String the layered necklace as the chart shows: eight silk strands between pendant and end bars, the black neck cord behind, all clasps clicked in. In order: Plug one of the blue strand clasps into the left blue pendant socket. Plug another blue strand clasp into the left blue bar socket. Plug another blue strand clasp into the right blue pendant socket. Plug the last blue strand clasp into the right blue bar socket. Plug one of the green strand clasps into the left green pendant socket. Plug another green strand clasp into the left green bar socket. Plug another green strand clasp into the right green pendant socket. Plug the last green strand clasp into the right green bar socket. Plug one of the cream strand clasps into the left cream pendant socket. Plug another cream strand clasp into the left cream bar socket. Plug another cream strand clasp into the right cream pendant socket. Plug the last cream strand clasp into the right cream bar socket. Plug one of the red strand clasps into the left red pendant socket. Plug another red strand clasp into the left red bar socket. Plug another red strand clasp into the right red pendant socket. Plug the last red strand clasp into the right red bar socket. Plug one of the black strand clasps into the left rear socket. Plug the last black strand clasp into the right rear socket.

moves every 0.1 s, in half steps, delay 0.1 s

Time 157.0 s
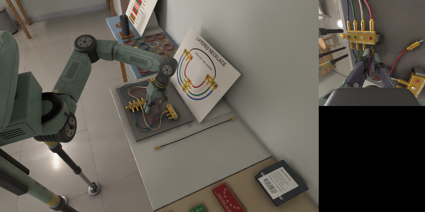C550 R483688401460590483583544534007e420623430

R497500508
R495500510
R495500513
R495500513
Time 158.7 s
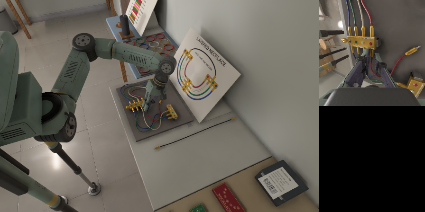C550 R482688404459590483583544534014e419621430

R514472509501502499504
R522460518503518489500
R530458523506536478509
R537468534507548469500
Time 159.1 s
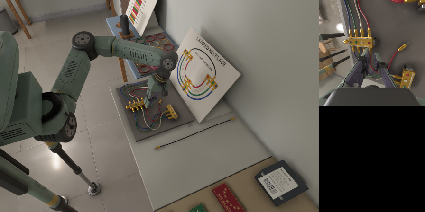C550 R486681407465593490590537524014e419618429

R543482539505556465511
R543502542502558462500
R541520538498558463500
R533528532497550467500
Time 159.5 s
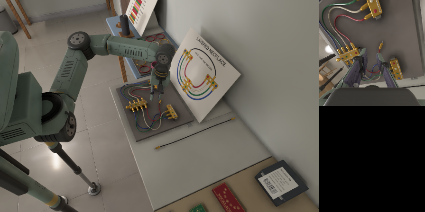C550 R495680415488599501598512485024e413622431

R522526520496536476500
R511514509498520486500
hold
hold
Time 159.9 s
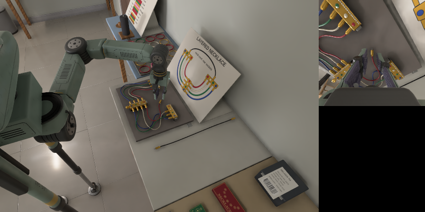C550 R498684418500600500595500468024e409627432

R500502500
hold
hold
R497512489
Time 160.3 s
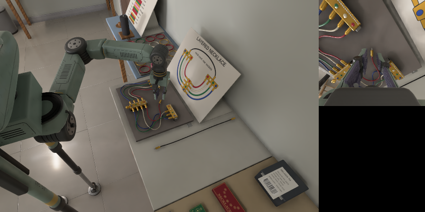C550 R498684418500600500595500469024e409627432

R494524479499502501500
R492534480
R496534487
R497528491
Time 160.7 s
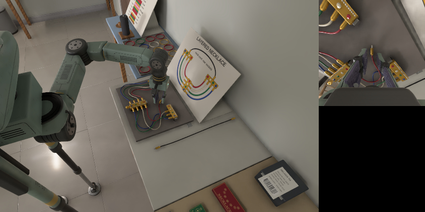C550 R497690414499600500595501468025e409630433

R499518499
R499508501
hold
R500504500500500500475
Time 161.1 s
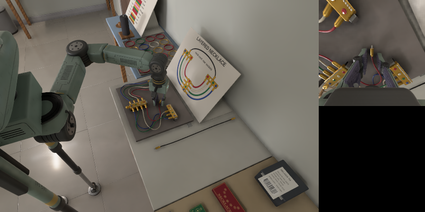C550 R497692414500600500595500468025e409631433

hold
hold
hold
R499502501500500500500
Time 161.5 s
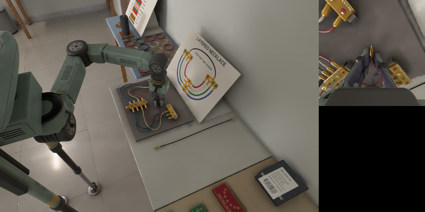C550 R497692414500600500595500468008e409631433

hold
hold
hold
hold
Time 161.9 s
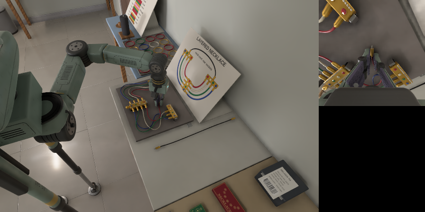C550 R497692414500600500595500468007e408631433

hold
R497482497499504499500
R496464493497512494500
R489448483492534483500
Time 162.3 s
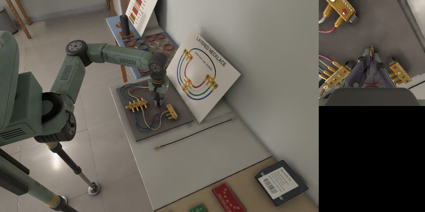C550 R496689413502600499593498464007e407630433

R482448473487556474500
R476462460481566471500
R475480450475568471500
R482504449472564477500
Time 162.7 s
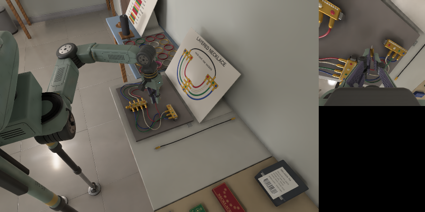C550 R492681405517597483568475431007e394638433

R494522456472558482500
R513534473478550488500
R531536492483536491500
R534528504490520495500
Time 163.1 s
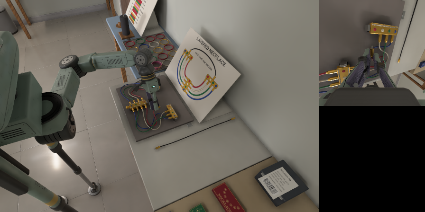C550 R494686400517591461537458417007e396652433

R528516509
R515504507
hold
hold
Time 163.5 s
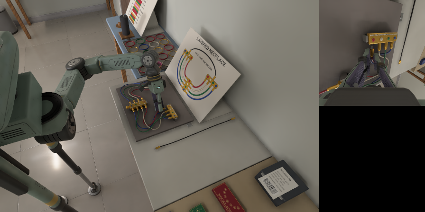C550 R498688401516590459534456417007e400653433

R500500500
hold
R503500500
R506500503
R507500504
R508500503
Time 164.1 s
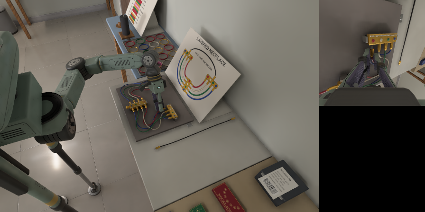C550 R498688401516590459534456417007e400653433

R511500503
R513500505
R514502506
R514502506
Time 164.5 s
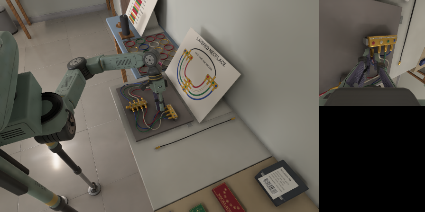C550 R499688402515590459534456417007e402653433

R513502505
hold
hold
R504500502
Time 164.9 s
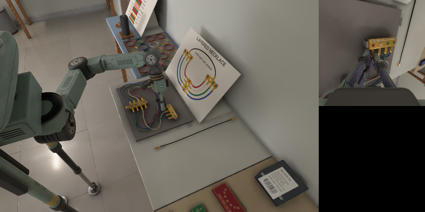C550 R500688402516590459534456417007e403653433

R501500499501500499510
R500500500501500499506
hold
hold
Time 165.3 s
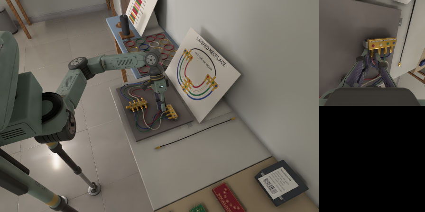C550 R501688402516590460534456417013e403653433

R500498500
R498486504
R496472507
R495466491504500502500
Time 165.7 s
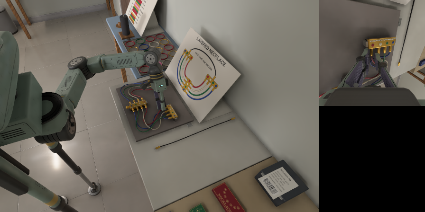C550 R500685403516590460534456417013e402651433

R495468466508500503500
R498470433515500508500
R498474411520500509500
R499484391524500511500
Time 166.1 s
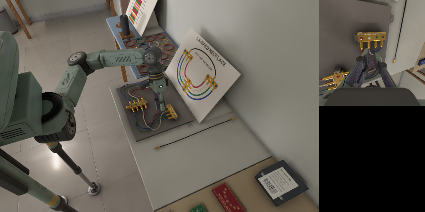C550 R499679391513594469536466413013e407643434

R498494384527500511500e577428491
R498506378527500511500e595426481
R498516384527500511500
R497528398524500511500
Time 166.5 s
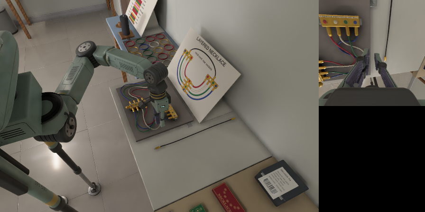C550 R499680366505599488538487408013e426628430

R498536419520500509500
R499532441514500506500
R500524462508500503500
R499512482
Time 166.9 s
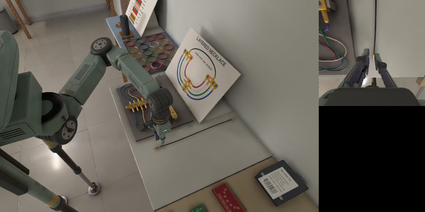C550 R499686353500600500538500408013e442623424

hold
R500500500
hold
R500502500
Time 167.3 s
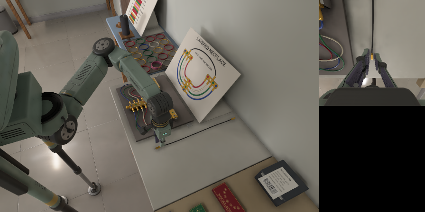C550 R498687352500600500538500408013e442623424

R499514499
R496528498
R496534498
R496532498
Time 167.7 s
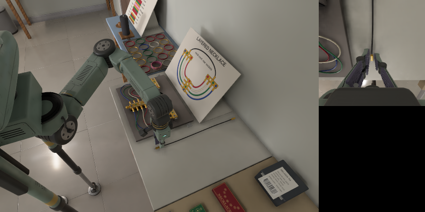C550 R498692352500600500538500408013e443625424

R499524499
R500516500
R500508500
hold
